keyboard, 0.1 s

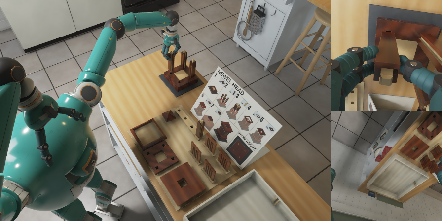R -279 628 375, 25 96 -9, 34 0 94, 126, tips 0 -75 146, 12 74 147, -12 74 147. L 26 1008 1131, 0 100 -3, 80 2 59, 19, tips 0 18 145, 12 -17 146, -12 -19 146. Base. Camera 1194, 0 80 60, 100 0 0

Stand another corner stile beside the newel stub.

L> f5 w1 q1 x15
